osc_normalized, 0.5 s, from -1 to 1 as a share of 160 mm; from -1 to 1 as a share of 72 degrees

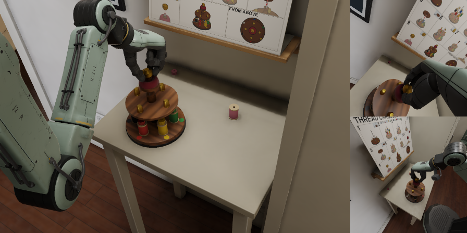R 475 202 210, 0 0 -100, 100 6 0, 21, tips 19 36 148, 31 76 150, 8 76 149, -13 51 67. Camera 41 -454 800, 44 56 -70, 74 -67 -8

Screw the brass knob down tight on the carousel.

[0.007, 0.010, -0.001, 0.001, 0.003, -0.513, 0.89, -0.003, -0.036, 0.007, 0.002, 0.022, 0.005, 0.001, 0.009, 0.001, 0.000, 0.000, 0.000]
